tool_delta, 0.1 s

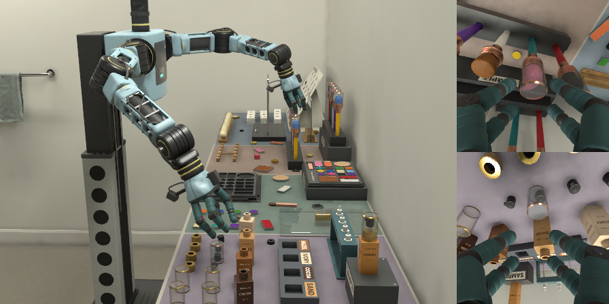R -23 505 1172, 47 87 -16, 33 0 95, 38, tips 19 -27 131, 19 27 132, -19 26 131, -19 -26 131. L 264 413 2099, 33 94 7, -19 -1 98, 39, tips 18 28 132, 19 -28 132, -19 -27 131, -19 27 131. Base. Camera 1424, 0 27 96, 100 2 0

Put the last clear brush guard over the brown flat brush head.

R503507498500500500499t500500500i500500500m500500500r500501500 L506507475t500500500i500500500m500500500r500500500 B500500500
